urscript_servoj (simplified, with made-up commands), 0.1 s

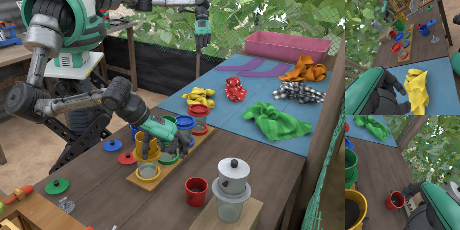R joints -8 45 36 99 64 -78 -28, 403 -528 165, 0 0 -100, 98 19 0, 83, tips 15 -2 125, 24 95 125, 7 95 125, -10 40 66, -21 39 60. L joints 73 52 -67 84 109 -77 -64, 507 196 221, 0 0 -100, 0 100 0, 5, tips 15 -32 124, 15 -61 125, 6 -44 74, -10 -40 66, -21 -39 60. Torso joints 298. Base. Camera 470 -1146 649, -6 86 -51, 100 6 -1
right: servoj([-0.1447, 0.7908, 0.6338, 1.7324, 1.1226, -1.3552, -0.4878])
right: rq_move(36)
right: set_thumb([0.015, -0.002, 0.125])
right: set_index([0.024, 0.095, 0.125])
right: set_middle([0.007, 0.095, 0.125])
right: set_ring([-0.010, 0.040, 0.066])
right: set_little([-0.021, 0.039, 0.060])
left: servoj([1.2720, 0.9104, -1.1727, 1.4722, 1.9100, -1.3368, -1.1101])
left: rq_move(242)
left: set_thumb([0.015, -0.032, 0.124])
left: set_index([0.015, -0.061, 0.125])
left: set_middle([0.006, -0.044, 0.074])
left: set_ring([-0.010, -0.040, 0.066])
left: set_little([-0.021, -0.039, 0.060])
set_torso([0.298])
set_base([0.000, 0.000, 0.0000])

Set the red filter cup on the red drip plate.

right: servoj([0.0207, 0.8336, 0.4486, 1.5726, 1.0707, -1.2601, -0.4537])
right: rq_move(37)
right: set_index([0.024, 0.096, 0.125])
right: set_middle([0.007, 0.096, 0.125])
right: set_little([-0.021, 0.039, 0.059])
left: servoj([1.2719, 0.9103, -1.1726, 1.4711, 1.9106, -1.3374, -1.1109])
left: rq_move(241)
left: set_thumb([0.015, -0.033, 0.124])
left: set_index([0.015, -0.062, 0.125])
